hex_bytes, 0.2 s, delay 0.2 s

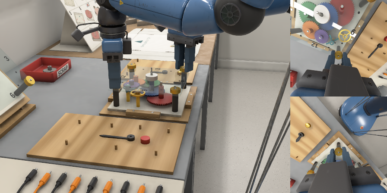R 109 355 1021, 0 100 0, 70 0 -72, 25. L -84 356 903, 0 100 0, 3 0 -100, 25. Base. Camera 440, -1 40 91, 100 1 0

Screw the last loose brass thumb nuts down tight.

8008008008018018699458047FF803800800854945800800800
